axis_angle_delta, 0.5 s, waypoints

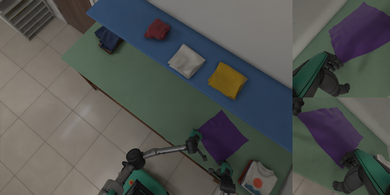R 601 -224 39, -13 0 -99, 99 -4 -13, 51, tips 15 14 124, 21 80 125, 4 80 125, -12 81 121, -28 82 109. L 654 -1 46, -12 2 -99, -98 18 12, 51, tips 15 -14 124, 21 -80 126, 4 -80 126, -13 -81 122, -27 -82 109. Base. Camera 437 227 1219, 21 17 -96, 60 -80 0

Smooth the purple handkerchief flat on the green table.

right position: 1.6 0.2 -1.5; rotation: 0.05 -0.25 -0.97 1.8; gripper: 5.1; thumb: 0.0 -0.1 0.0; index: 0.0 0.1 0.1; middle: 0.0 0.0 0.0; ring: 0.0 0.0 0.0; little: 0.0 0.1 0.0
left position: 3.5 -0.3 -2.2; rotation: -0.05 -0.11 -0.99 2.7; gripper: 5.1; thumb: 0.0 0.0 0.0; index: 0.0 0.0 0.0; middle: 0.0 0.0 0.0; ring: 0.0 0.0 0.0; little: 0.0 0.0 0.0
base: 0.0 0.0 0.0
